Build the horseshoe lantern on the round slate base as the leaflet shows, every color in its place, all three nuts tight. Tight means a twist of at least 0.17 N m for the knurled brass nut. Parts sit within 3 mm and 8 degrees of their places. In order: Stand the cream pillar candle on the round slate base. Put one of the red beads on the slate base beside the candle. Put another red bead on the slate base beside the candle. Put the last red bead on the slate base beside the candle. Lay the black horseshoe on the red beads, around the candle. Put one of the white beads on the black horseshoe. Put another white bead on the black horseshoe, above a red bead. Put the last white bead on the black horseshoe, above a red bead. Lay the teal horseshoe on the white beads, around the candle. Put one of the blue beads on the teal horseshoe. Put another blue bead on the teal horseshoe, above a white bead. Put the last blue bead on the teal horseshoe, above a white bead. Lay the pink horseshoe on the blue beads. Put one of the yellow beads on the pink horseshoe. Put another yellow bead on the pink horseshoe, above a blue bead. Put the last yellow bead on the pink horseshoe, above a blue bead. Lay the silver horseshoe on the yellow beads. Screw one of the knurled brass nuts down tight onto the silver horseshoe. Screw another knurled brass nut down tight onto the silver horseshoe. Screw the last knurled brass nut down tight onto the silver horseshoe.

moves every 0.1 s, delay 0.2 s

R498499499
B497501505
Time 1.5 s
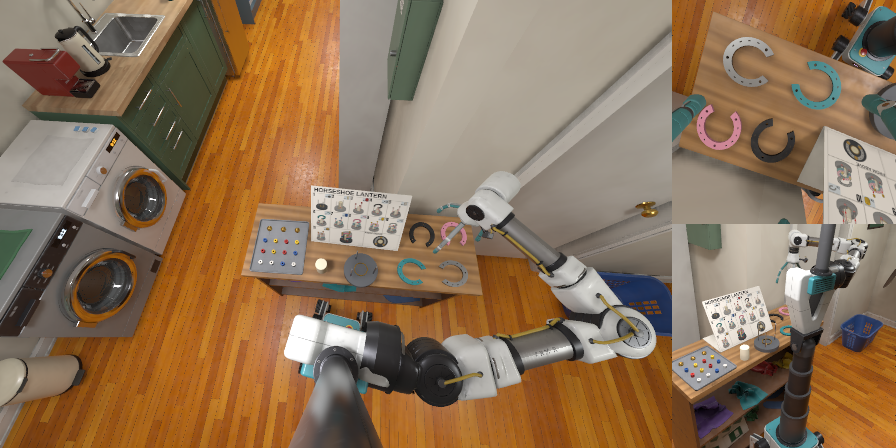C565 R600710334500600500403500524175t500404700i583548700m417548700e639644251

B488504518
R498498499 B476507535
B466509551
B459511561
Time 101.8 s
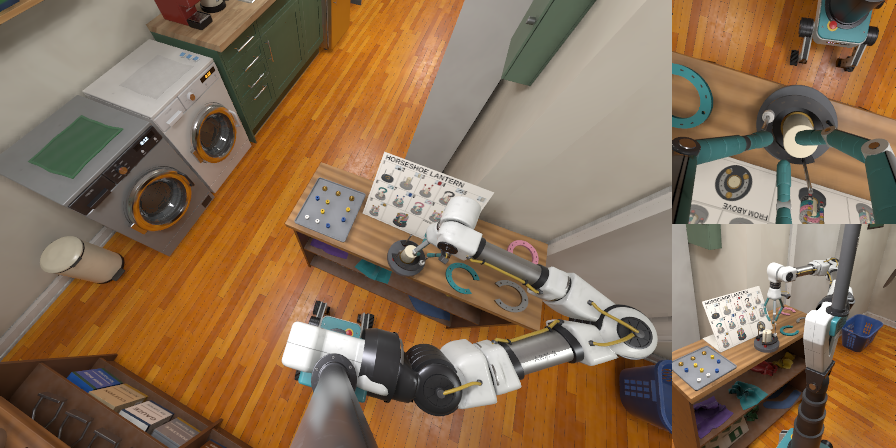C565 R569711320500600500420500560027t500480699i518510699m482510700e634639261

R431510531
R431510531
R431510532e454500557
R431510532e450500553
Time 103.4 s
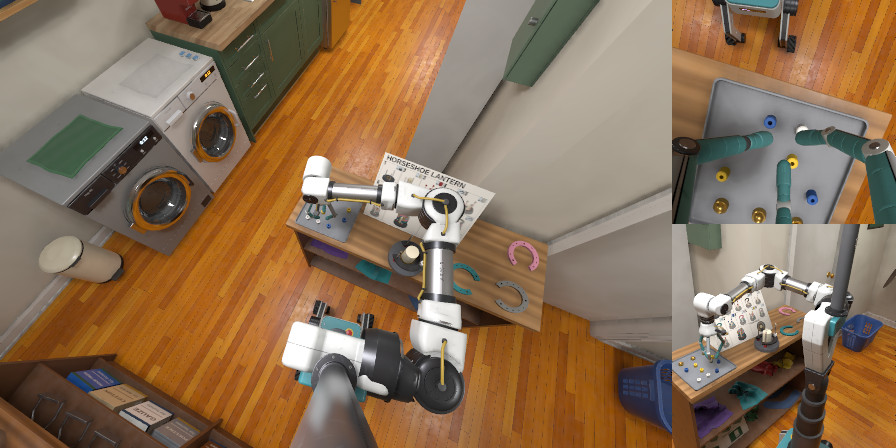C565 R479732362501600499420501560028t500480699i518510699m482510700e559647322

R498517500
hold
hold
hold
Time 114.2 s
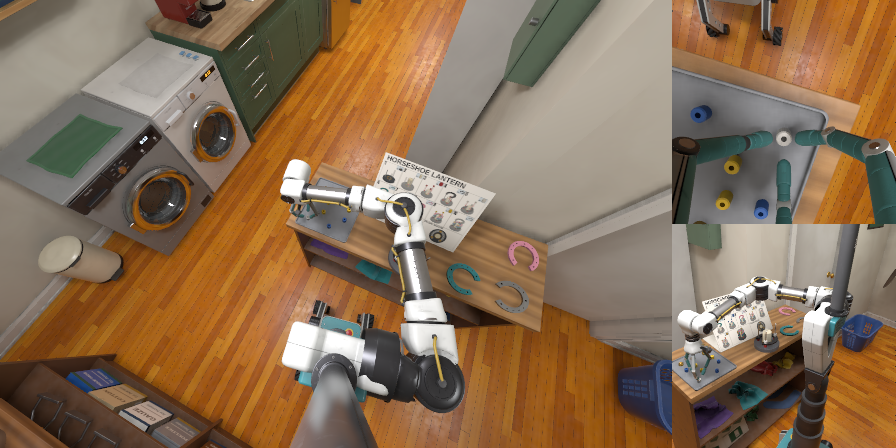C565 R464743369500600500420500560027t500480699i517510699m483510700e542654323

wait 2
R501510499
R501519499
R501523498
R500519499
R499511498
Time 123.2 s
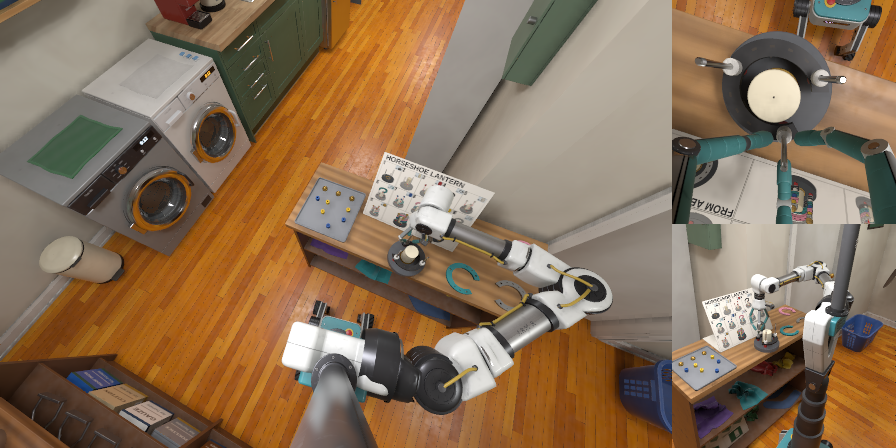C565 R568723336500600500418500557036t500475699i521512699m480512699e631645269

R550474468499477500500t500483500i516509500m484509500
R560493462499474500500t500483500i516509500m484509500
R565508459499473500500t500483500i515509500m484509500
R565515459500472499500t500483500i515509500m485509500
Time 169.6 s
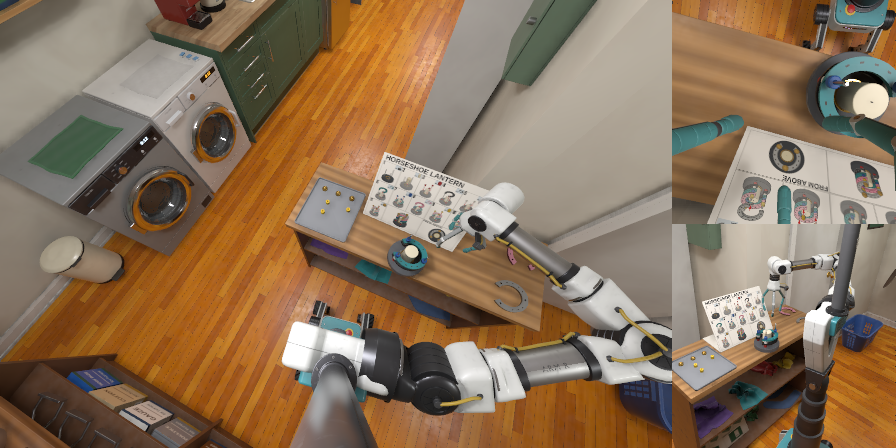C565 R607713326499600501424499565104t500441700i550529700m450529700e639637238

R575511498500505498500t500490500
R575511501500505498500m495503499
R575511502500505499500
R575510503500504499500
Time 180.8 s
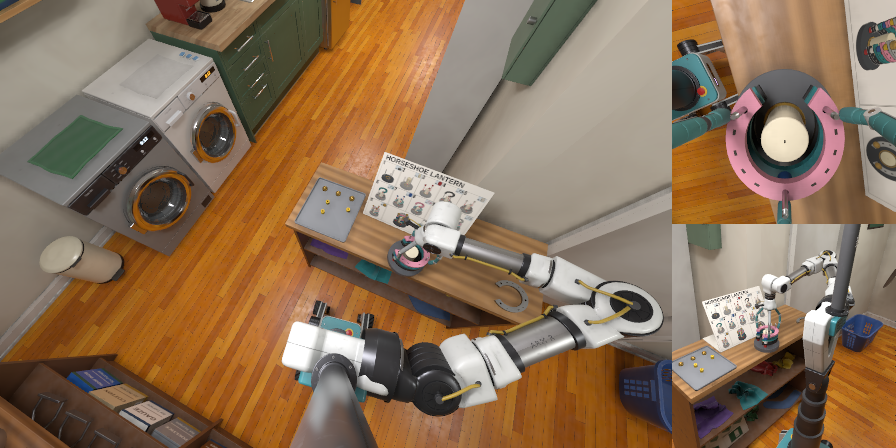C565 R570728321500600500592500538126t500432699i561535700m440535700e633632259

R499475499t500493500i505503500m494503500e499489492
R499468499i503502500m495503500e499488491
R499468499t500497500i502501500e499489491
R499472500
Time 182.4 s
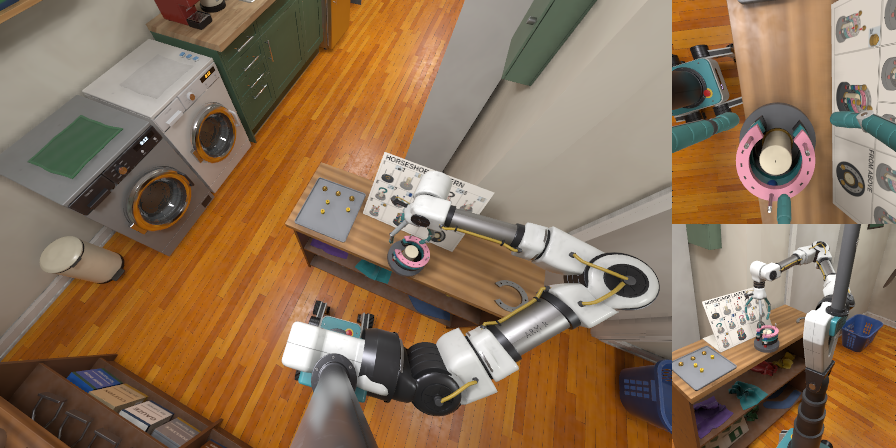C565 R554710337500600499581500559101t500445700i549528700m449530700e619619277

R452514543501451500500t500512500i490494500m510494500e464514548
R452515543501448501500t500512500i490494500m510494500e462520547
R453516543501446501500t500512500i489494500m510494500e460521544
R453516543501446501500t500512500i489494500m511494500
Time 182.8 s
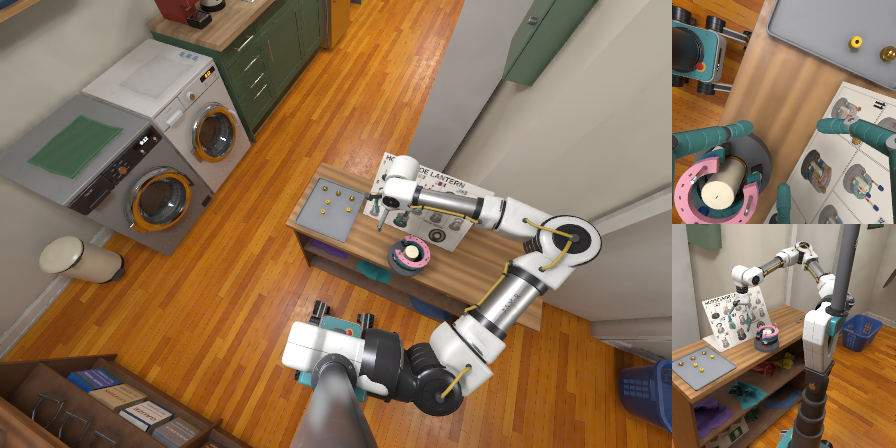C565 R538715352500600499536500593071t500461700i536521700m461522700e606622295

R454518543501446500500t500512500i489494500m511494500
R454521542501448500500t500505500i489494500m511494500
R456528539501450500500t500505500i495497500m510494500e454531533
R460534535501453500500i496498500m506497500e456532528
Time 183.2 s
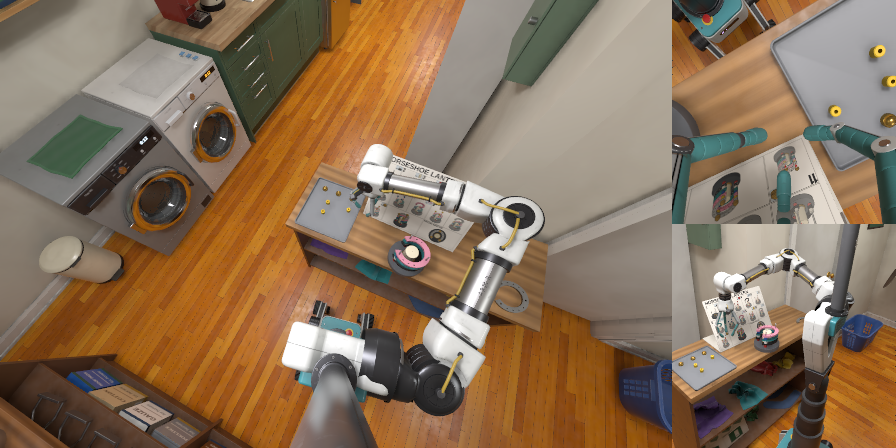C565 R522722367500600499471501596040t500475700i522513700m474515700e590631309

R470540526501457500500t500503499i496498499m503498499e466533521
R480543517501464501500t500501500i499499500e477532514
R490537508501476501500e490526507
R496526503
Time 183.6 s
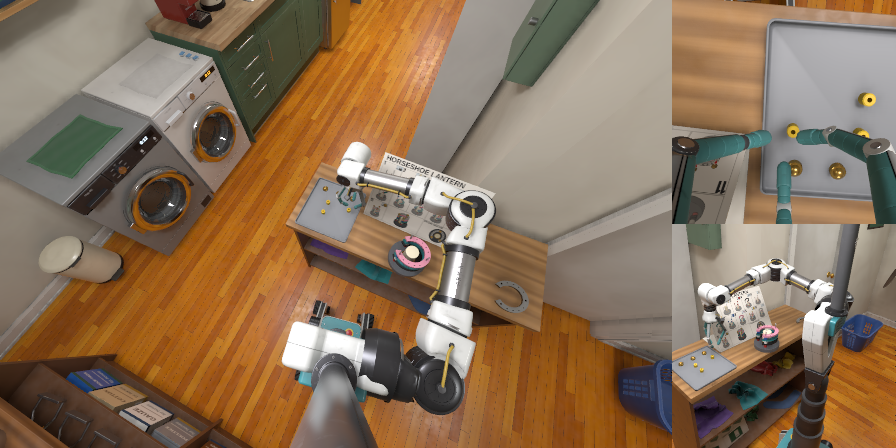C565 R511735377500600499427501568030t500479699i518510699m481511699e577642317

R498514499
R499506499
hold
hold
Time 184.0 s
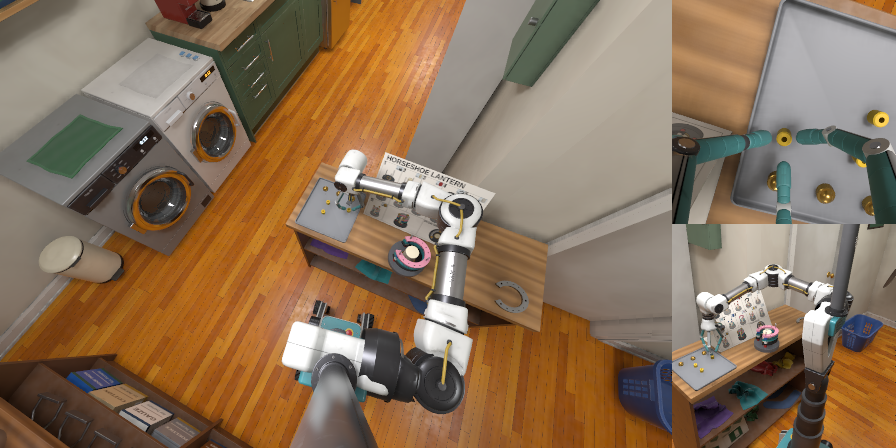C565 R510743378500600500420500560030t500479700i519510700m481511699e576647318

hold
R499509499
R499518499
R499523499
R499519500
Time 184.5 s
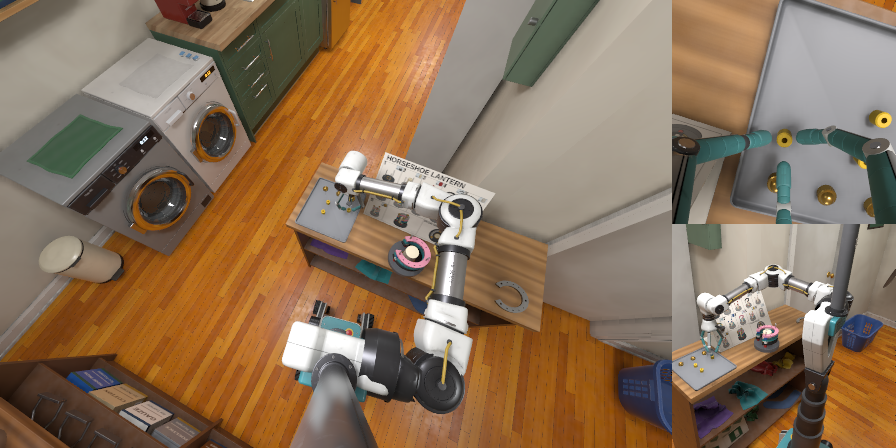C565 R510746378500600500420500561030t500479700i519510700m481511699e576649318

R499511500
hold
hold
hold
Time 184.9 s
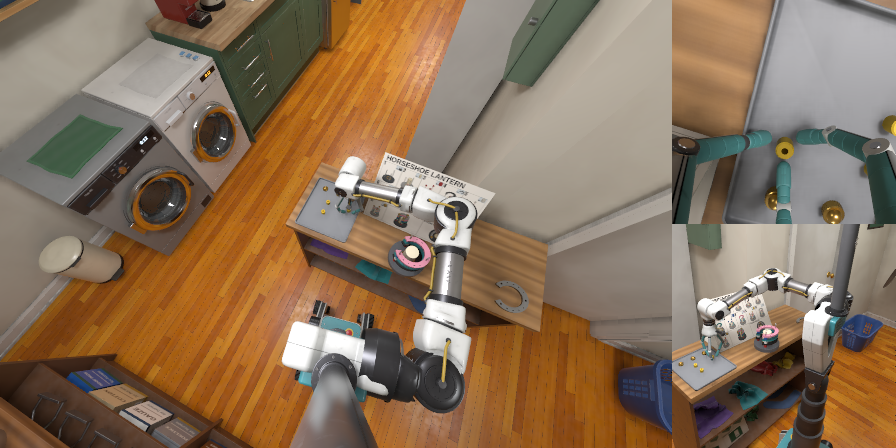C565 R510751379500600500420500561030t500479700i519510700m481511699e575652318

Rt500503500i497499500m502499500
Rt500505500i495498500m507496500
R499499499t500505500i495498500m504498501
Rt500505500i495497500m504498500
Rt500502500i498499500
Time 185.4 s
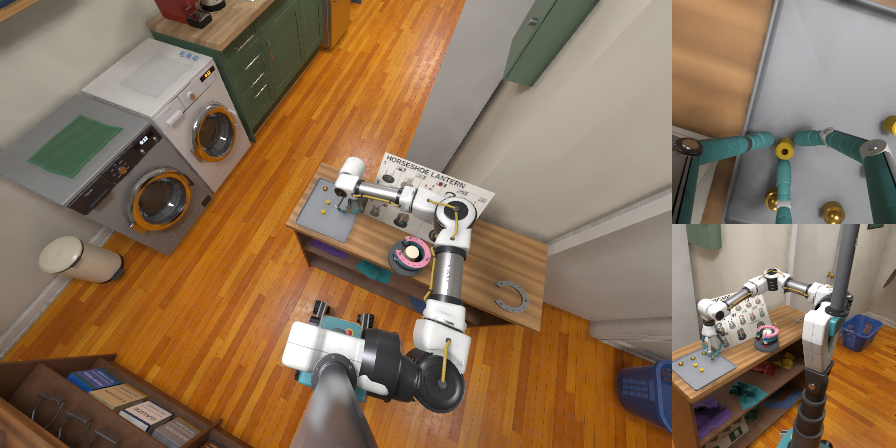C565 R510751379500600500420500561021t500483700i514509700m486508699e575652318

Rt500506498i493496497m508496497
Rt500507498i491495497m510494497
Ri492495497
R499497499t500506498
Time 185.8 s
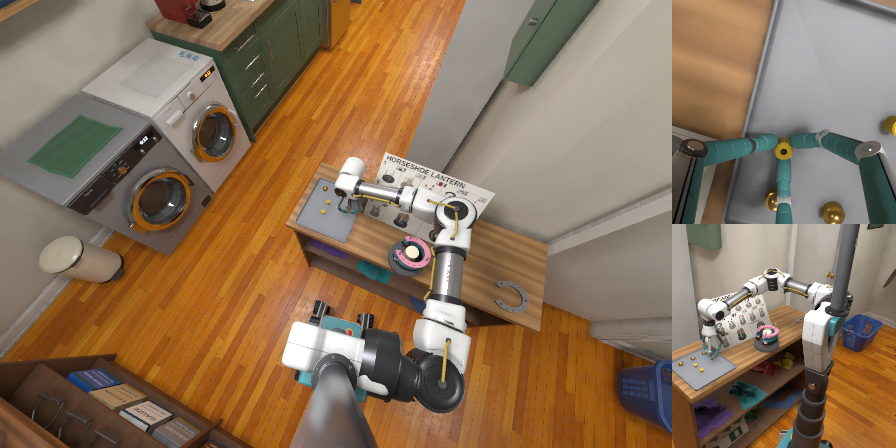C565 R510751378500600500420500561014t500487699i511507699m488507699e575652318

R499484499
R500469498e503482498
R506450493e511470494
R515440485e522464488
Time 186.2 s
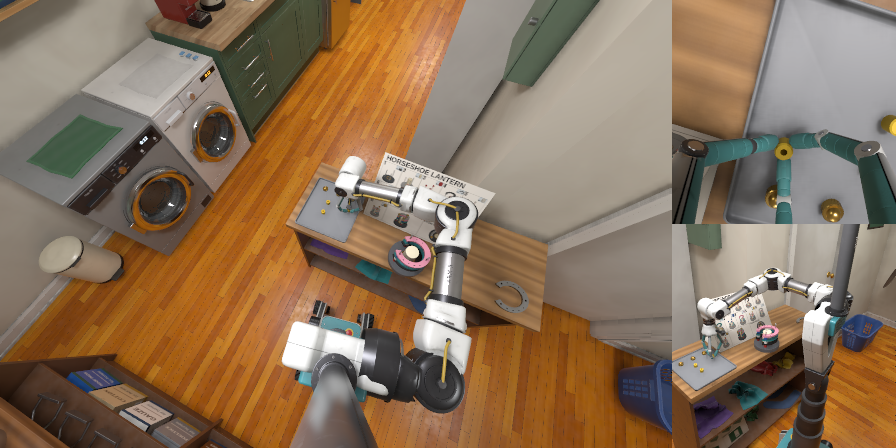C565 R510747378500600500420500561014t500487699i511506699m488507699e576650318

R528441473e537465480
R539449464e548469472
R547461456e555475465
R552470452e558481459
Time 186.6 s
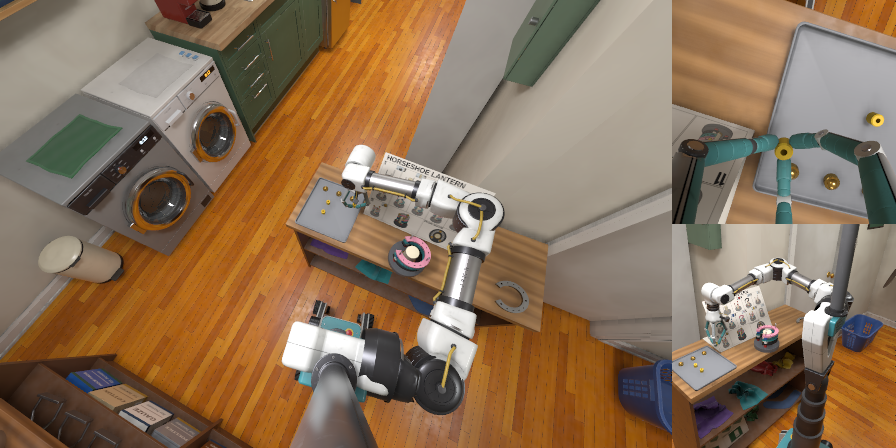C565 R519727371500600501420499561014t500487699i511506699m488507699e588637311

R554476450e557486455
R554478449e555490451
R554480449i492497498e552494448
R554481449e549496444
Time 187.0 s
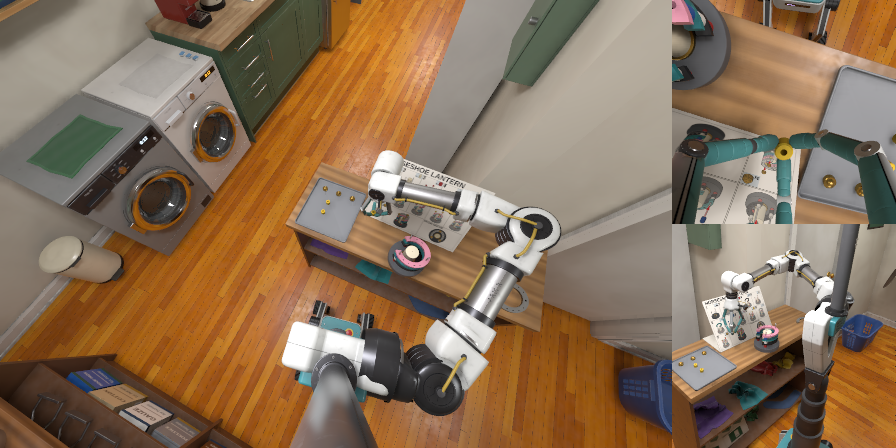C565 R538718354499600501420499561014t500487699i511506699m488507699e608630296

R555484449e547501440
R555487448e544505436
R556490448e541511432
R555494449t500505499m510494496e537515429
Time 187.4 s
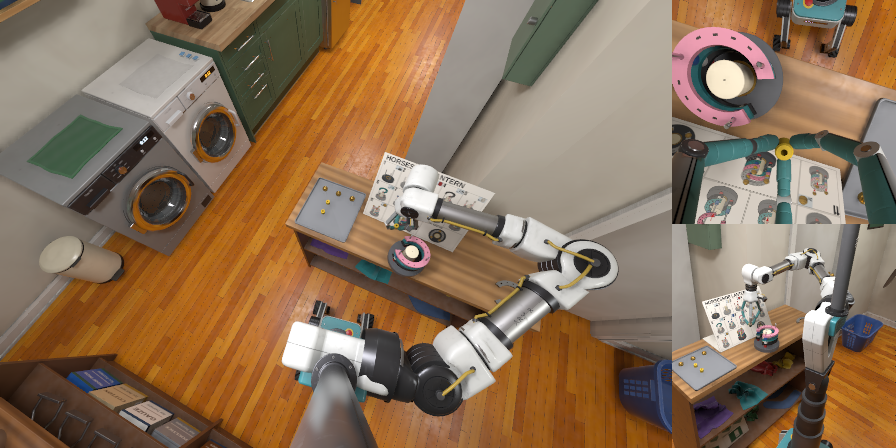C565 R557712337499600501420499561014t500487699i511507699m487507699e625630275

R551498453e530519433
R544502458e523519439
R531507470
R518510482
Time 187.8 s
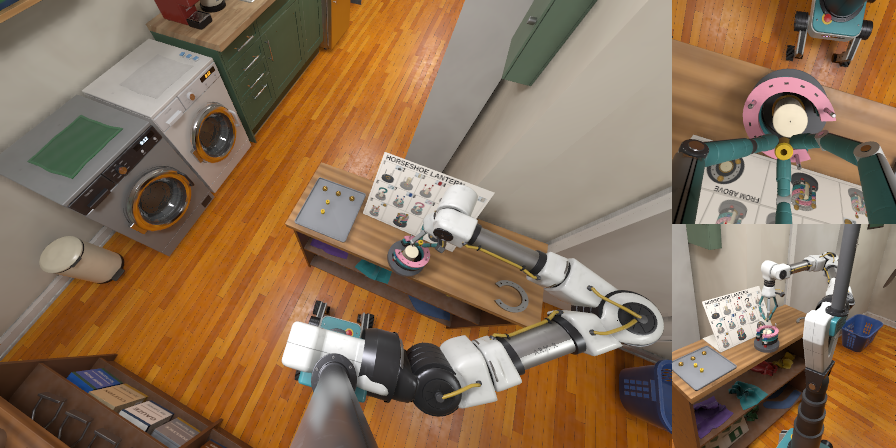C565 R576711321499600501420499561014t500487699i511507699m488507699e636636252

R507509492
hold
R499500499
R499499499500500499500
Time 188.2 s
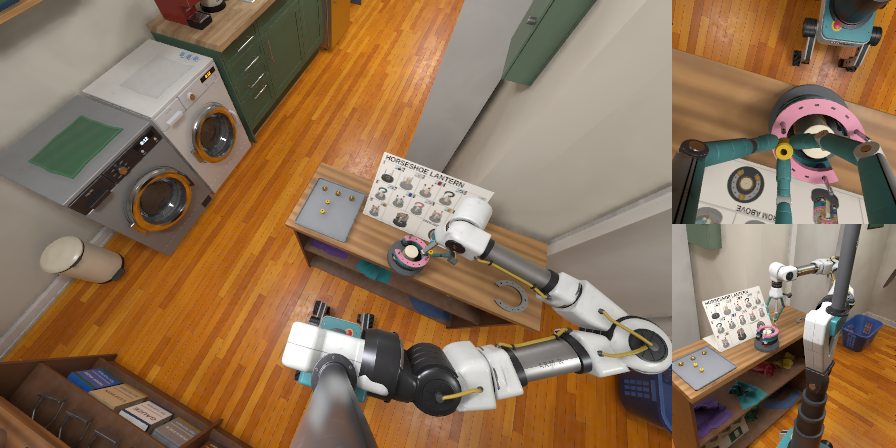C565 R581714316499600500420500561014t500487699i511507699m488507699e638639245

hold
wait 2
R498499497
R497500495
R497501493
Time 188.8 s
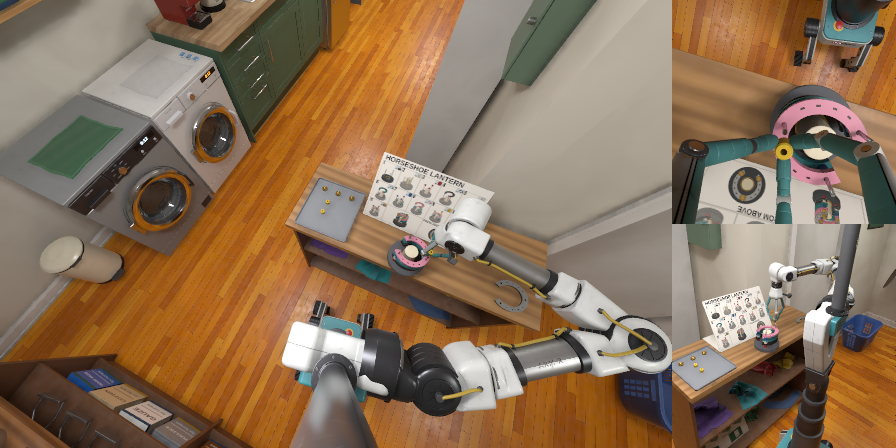C565 R581714316500600500420500560014t500487699i511507699m488507699e638639246

R497503494i493496497m510496496
R497504494
R498505496
R498505497
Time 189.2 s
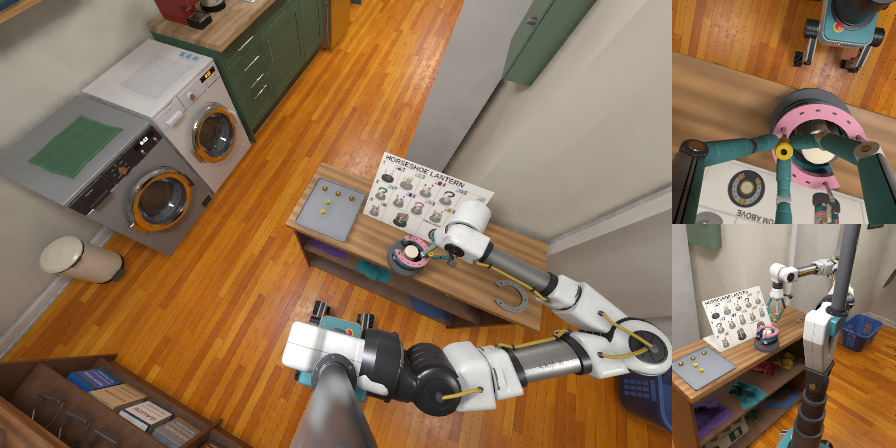C565 R580715315500600500420500561014t500487699i511507699m488507699e639640244

R499504499
hold
R499501500i492497497m508494497
hold
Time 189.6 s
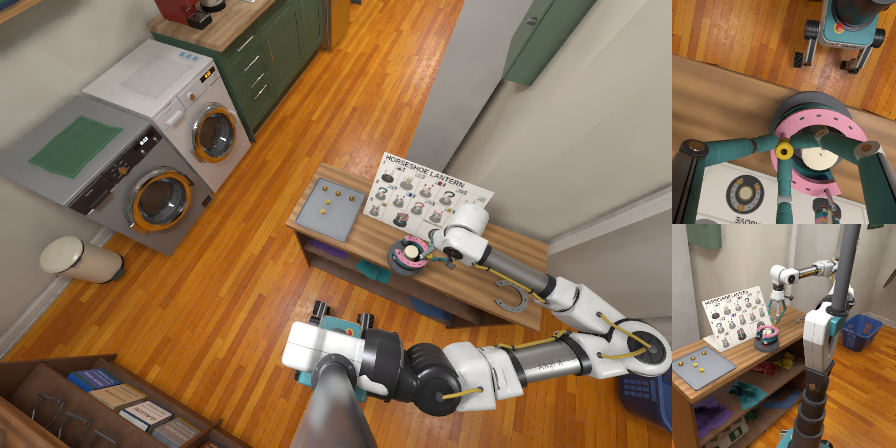C565 R580717314500600500420500561014t500487699i512506699m488507699e639641244

R498499499
hold
hold
R499501499
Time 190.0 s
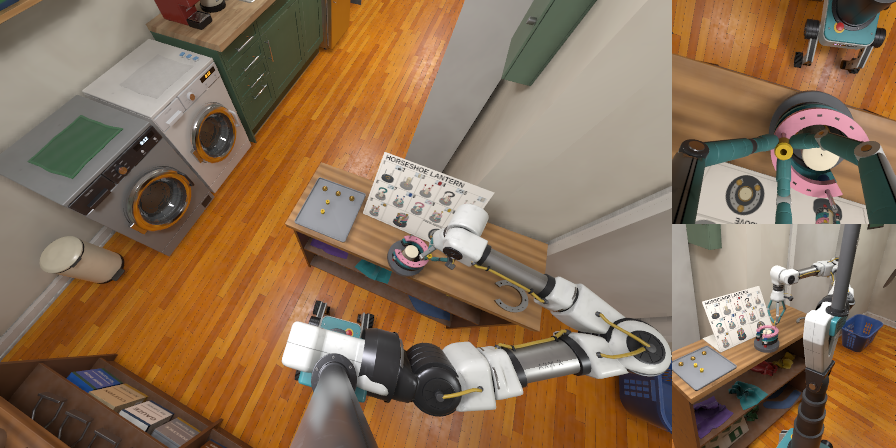C565 R580718314500600500420500561014t500487699i511507699m488507699e639641244

R499505499
R499511499
R498516499
R499516499
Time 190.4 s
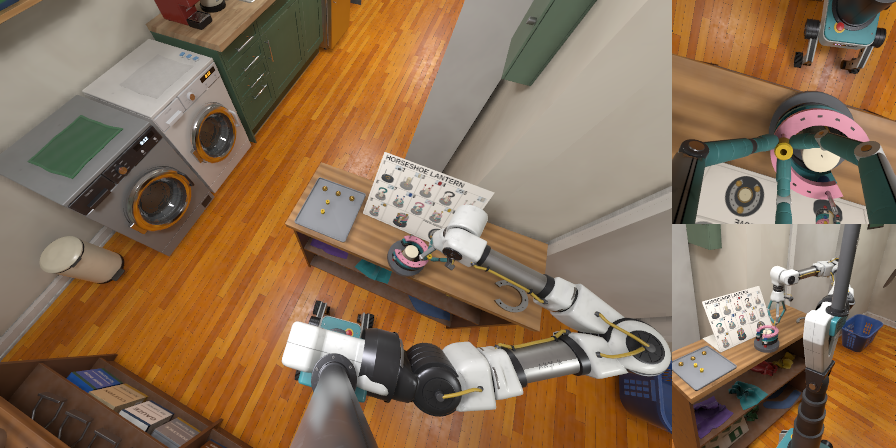C565 R580720314500600500420500560014t500487699i511507699m488507699e639641244

R499512499
R499506500
hold
hold
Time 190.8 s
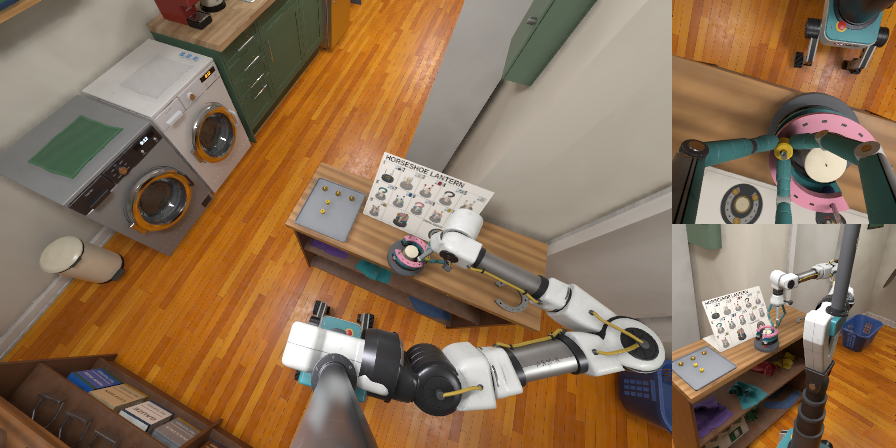C565 R580724314500600500420500560014t500487699i511507699m488507699e639643245

Ri493497498m510496497
hold
Rt500504499i495498499m507497498
R498500499t500501499i498499499m502498499
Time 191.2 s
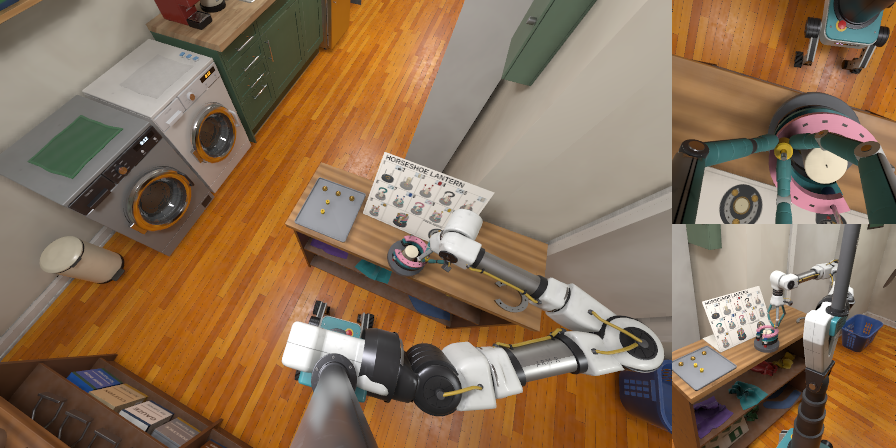C565 R580725314500600500420500561014t500487699i511507699m488507699e639643245

Rt500499500i500500499m499499500
Rt500498500i501500500m499500500
R499497499t500498500i502501500m498501500
R499485499t500498500m498501500
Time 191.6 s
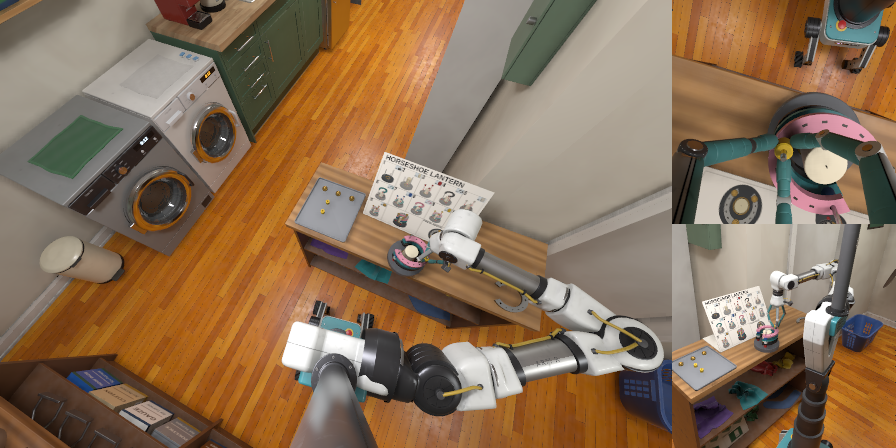C565 R580725314500600500420500561017t500486699i512507699m486507699e639644245

R497471501t500495500i504503500m496502500
R484461509m498502500e495480511
R469461518i503502500m498501500e488472531
R452474529e481472551
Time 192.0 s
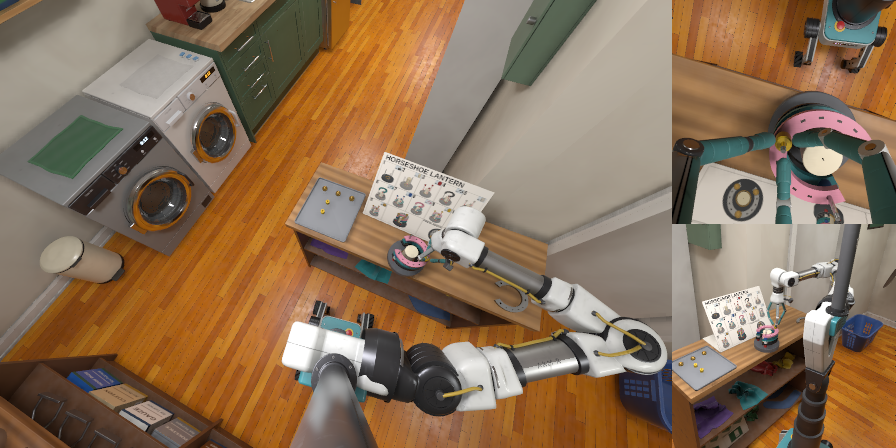C565 R579717315500600500420500561025t500481699i516510699m483509699e638641246

R441490536e474476563
R435503539e468482568
R434508540
R435510539
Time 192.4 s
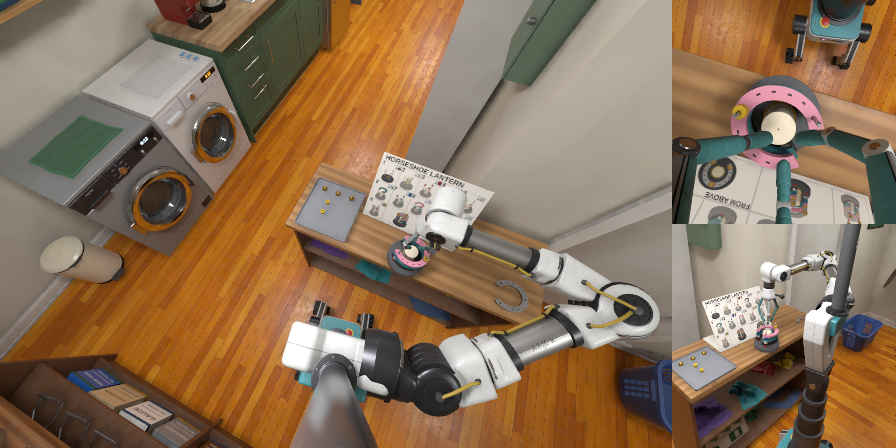C565 R561712326501600500420501561027t500480699i517510699m482510699e629630267

R435510539
R435510539e454501556
R435510540e450500552
R435511539e446503549
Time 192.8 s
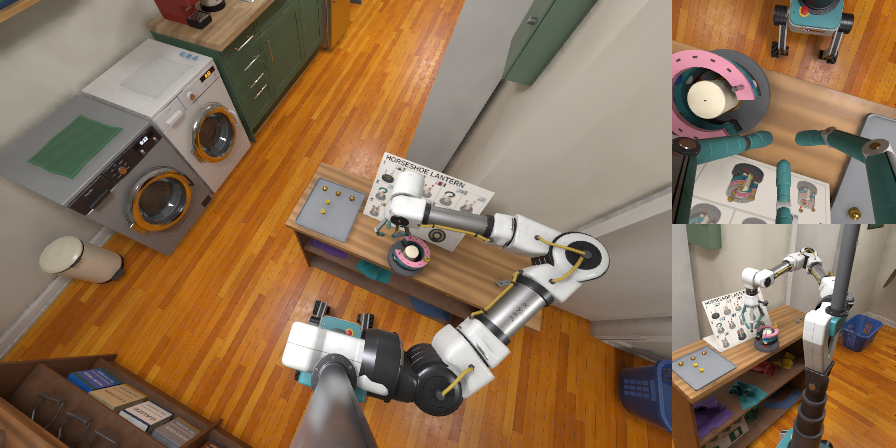C565 R539716340501600499420501561027t500480699i517510699m482510699e613629290

R435511539e445508545
R435511539e442509541
R436511539
R436511539
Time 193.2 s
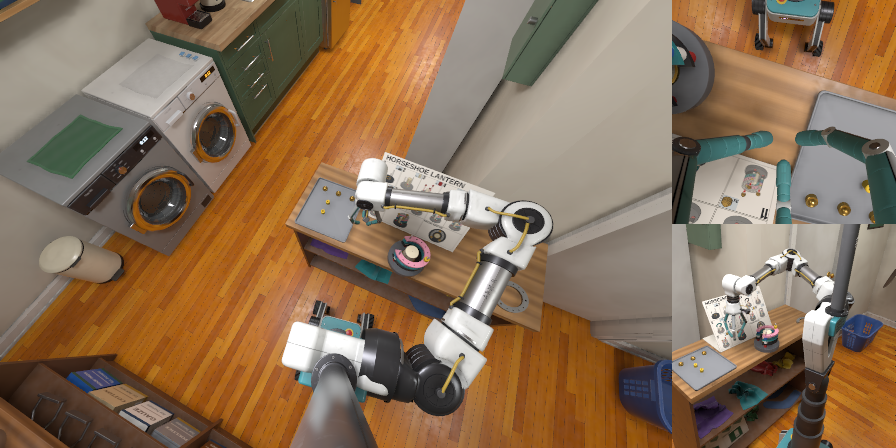C565 R517720354501600499420501561027t500480699i517510699m482510699e593630307

R436513539
R437518538e434520525
R441525536e436525520
R452534528e447527515
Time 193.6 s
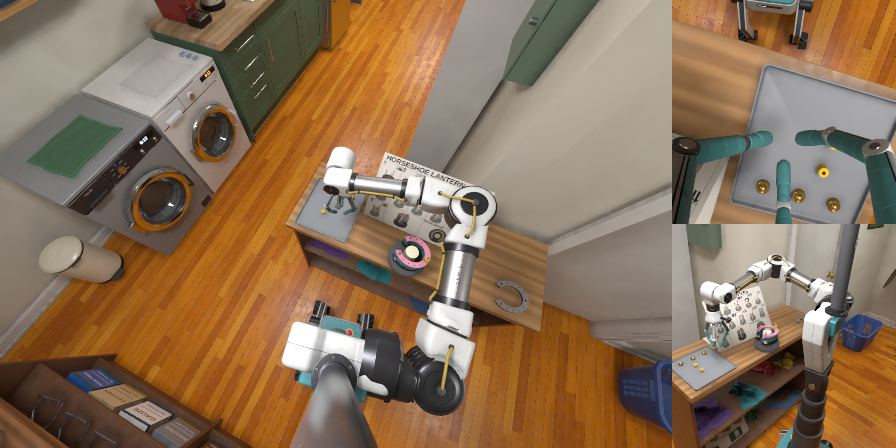C565 R495725367501600499420501561027t500480699i517510699m482510699e570636318

R466541520e462531509
R482538511e478525505
R493530504
R498517500
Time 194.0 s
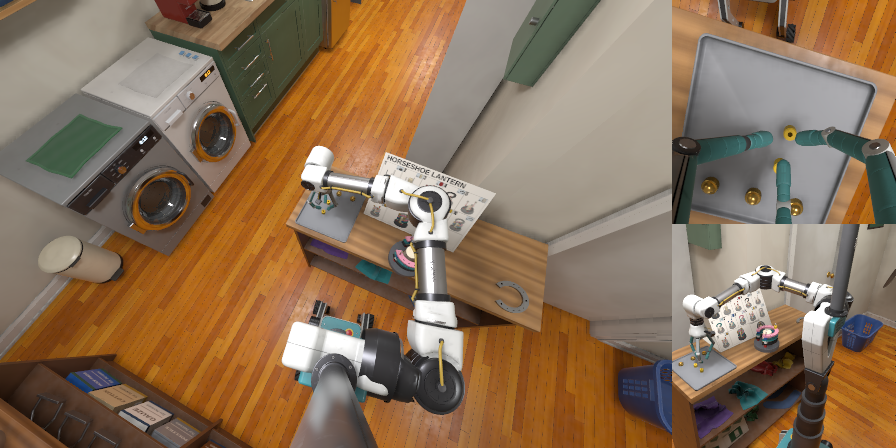C565 R482738375501600499420501561027t500480699i517510699m482510699e554646322

hold
hold
hold
hold
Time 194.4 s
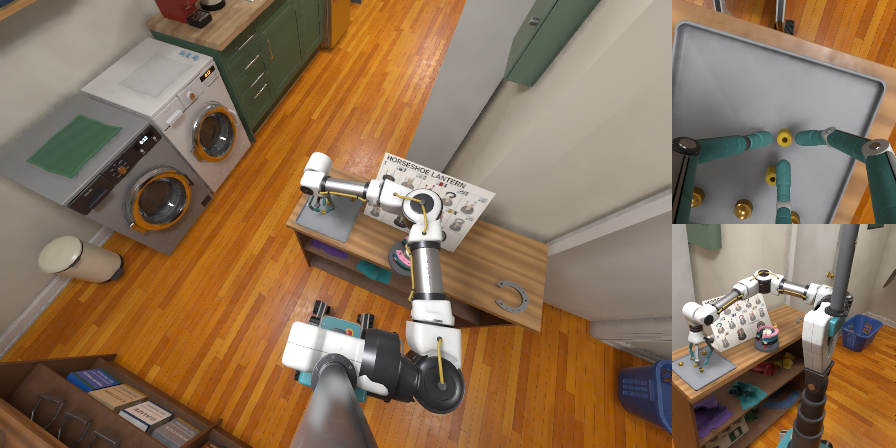C565 R481743376500600500420500560027t500480699i517510699m482510699e553648322

hold
hold
R500499499
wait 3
R499510500
R499519500
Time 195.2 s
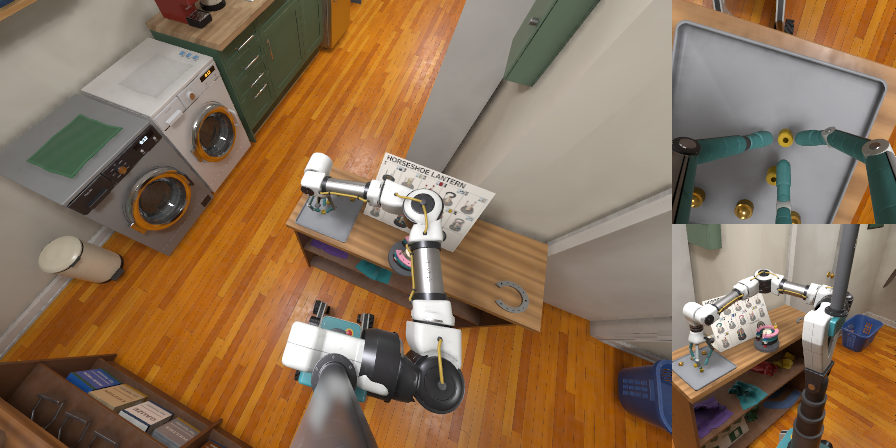C565 R482743376500600500420500561027t500480699i517510699m482510699e554648322

R499524500
R499519500
R499511499
R499504499
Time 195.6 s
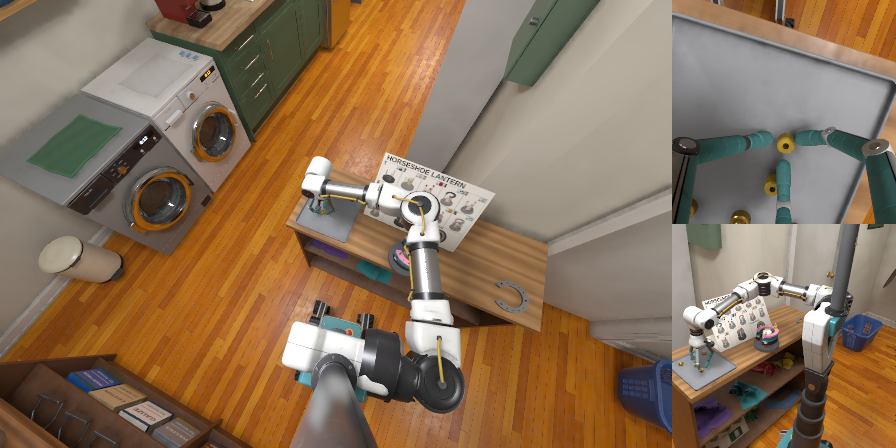C565 R482749376500600500420500561027t500480699i517510699m482510699e553653323

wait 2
Rt500502500i498499500m503499500
Rt500504500i497498500m504498500
Rt500504500i497498500m504498500
Rt500504500i497498500m504498500
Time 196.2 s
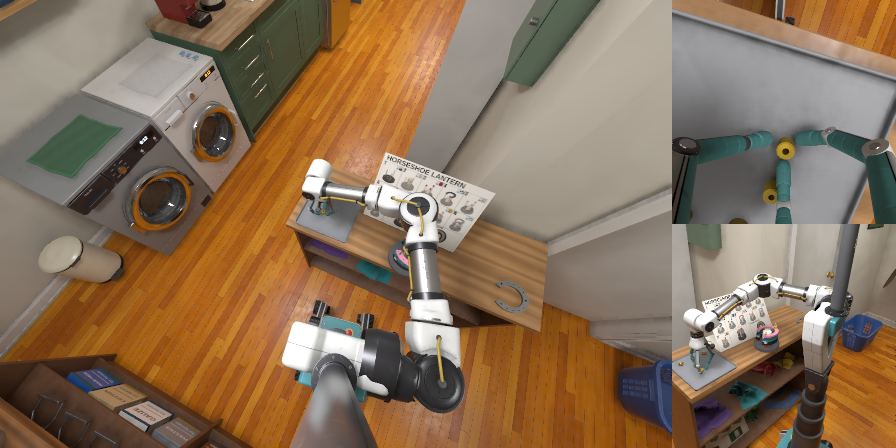C565 R482751376500600500420500561025t500481699i516510699m484509699e553653323

Rt500504500i497498500m503498500
Rt500503499i497498499m504498499
Rt500506498i492495497m509495497
hold
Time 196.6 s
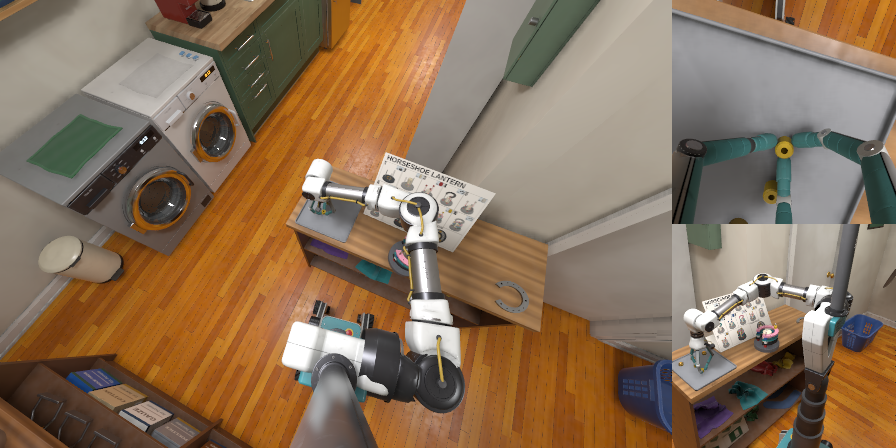C565 R482751376500600500420500561016t500486699i513508699m487507700e553653323

R499497499i492495498m509495497
R499485499i492496498
R500469498e503482499
R507451493t500506498i492497497m508495497e513470497
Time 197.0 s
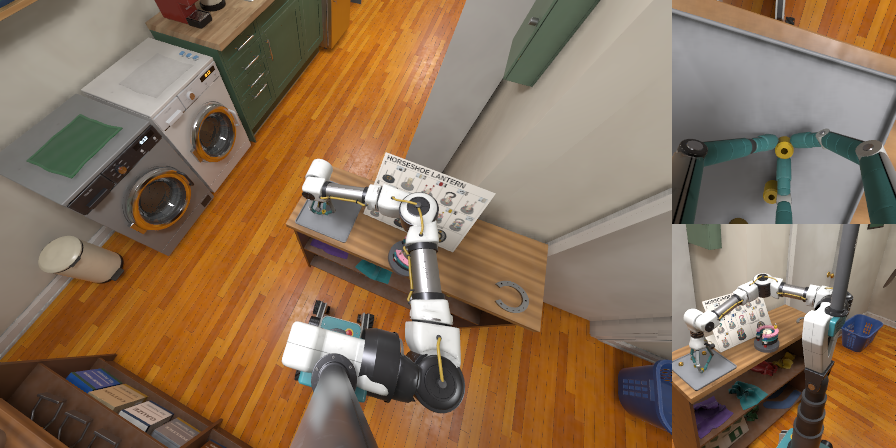C565 R482750376500600500420500561014t500487699i512507699m489507699e553653323

R516441485
R530441475
R542450467e555465483
R552462460e562469478
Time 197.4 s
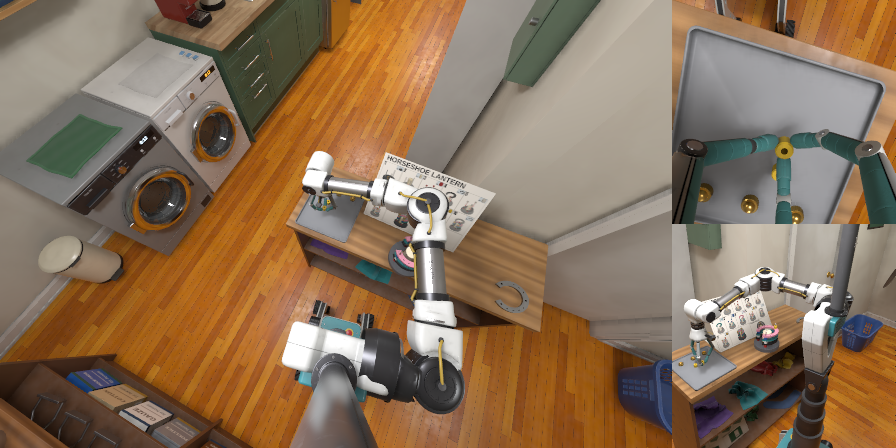C565 R485734373500600500420500561014t500487699i512507699m488506699e562641321

R556471456e564476474
R558476454e564479469
R558479454
R558481454
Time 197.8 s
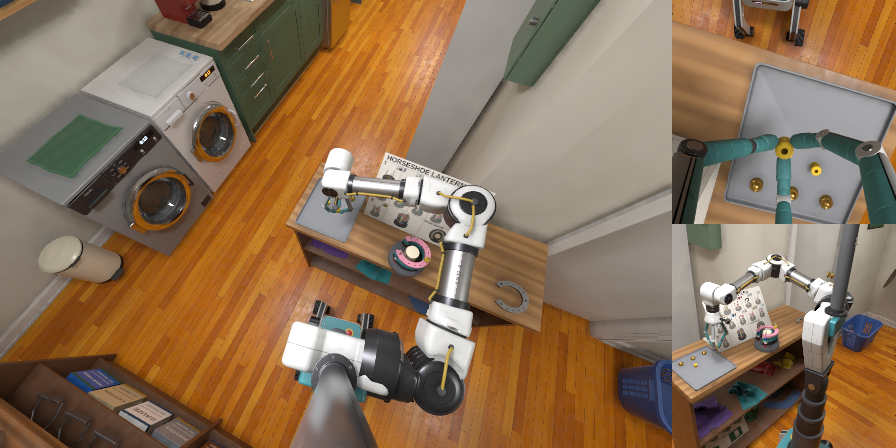C565 R503721360500600501420499560014t500487699i512507699m488506699e584631312

R558482453
R558484453e558492452
R559487453e556494447
R559491453
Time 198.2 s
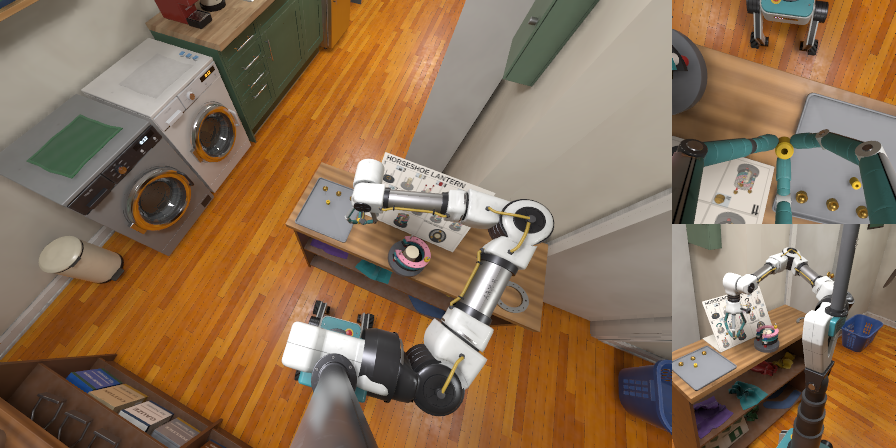C565 R524714344500600501420499560014t500487699i512507699m488506699e605626297

R558494453
R554498456
R547502462
R533507472
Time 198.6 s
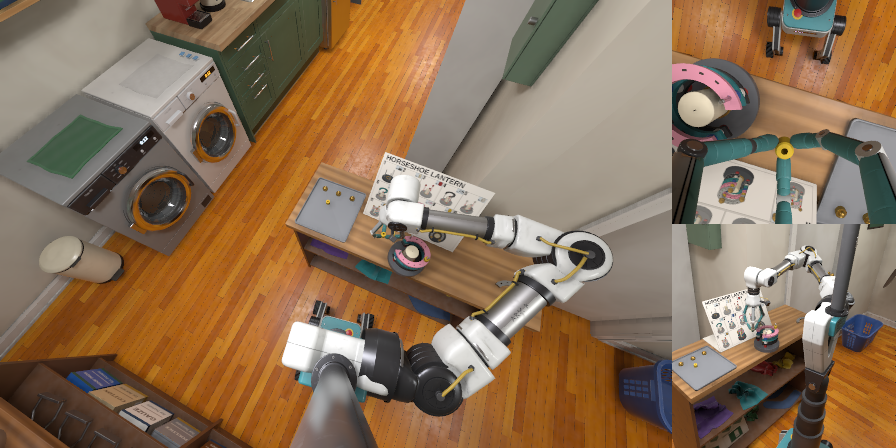C565 R545711329500600501420499561014t500487699i512507699m488506699e624628277

R519511483
R507509492
hold
R499500499
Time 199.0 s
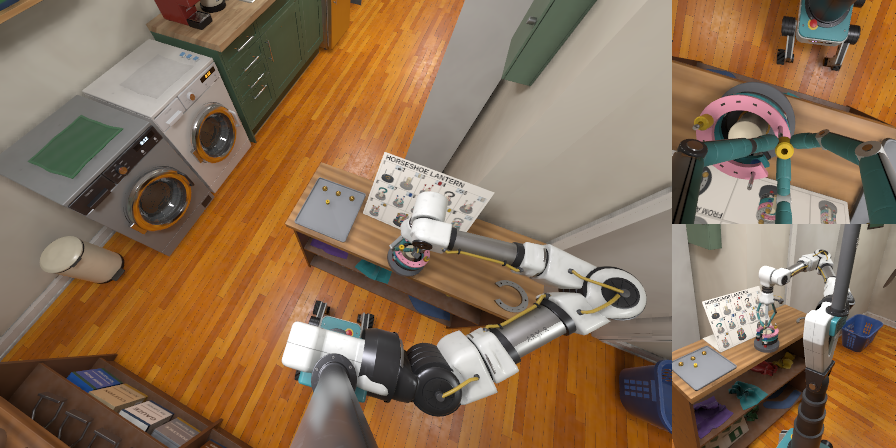C565 R556714320500600500420500561014t500487699i512507699m488506699e630632267

hold
hold
R498500500t500505499m509495496
R498503500e501501498
